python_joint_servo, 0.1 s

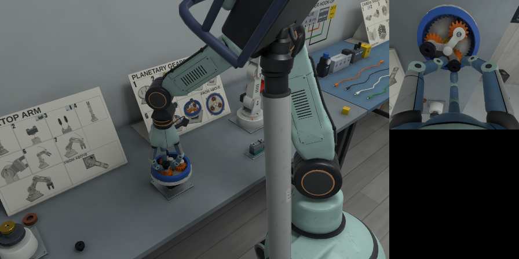R joints -38 7 111 -9 52 -115, 325 254 908, 1 1 -100, -93 37 0, 30, tips 0 -23 147, 20 11 147, -20 12 147. Torso joints 147. Base. Camera -353 646 1586, 65 -49 -58, -61 -79 -1
arm.servo_j([-0.666, 0.129, 1.941, -0.151, 0.908, -2.011])
arm.gripper.move(0.030)
arm.move_thumb(0.000, -0.023, 0.147)
arm.move_index(0.020, 0.011, 0.147)
arm.move_middle(-0.020, 0.012, 0.147)
torso.move(0.147)
base.move(0.000, 0.000, 0.000)

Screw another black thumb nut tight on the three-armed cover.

arm.servo_j([-0.667, 0.130, 1.940, -0.152, 0.910, -2.007])
arm.gripper.move(0.025)
arm.move_thumb(0.000, -0.018, 0.147)
arm.move_index(0.016, 0.009, 0.147)
arm.move_middle(-0.016, 0.010, 0.147)
